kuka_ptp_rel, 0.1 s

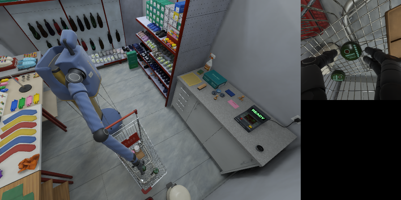R joints 62 58 -129 52 -13 9 9, 673 -870 514, 27 -12 -95, -9 99 -14, 78, tips 0 -51 177, 15 50 178, -15 50 178. Torso joints 774. Base. Camera 721 -1095 2178, 5 60 -80, 100 -6 2

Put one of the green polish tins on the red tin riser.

PTP_REL {A1 -0.69, A2 -0.13, A3 0.96, A4 -0.45, A5 -0.22, A6 0.02, A7 -0.43}
GRIP(79.4)
SET_torso({t1 1.5})
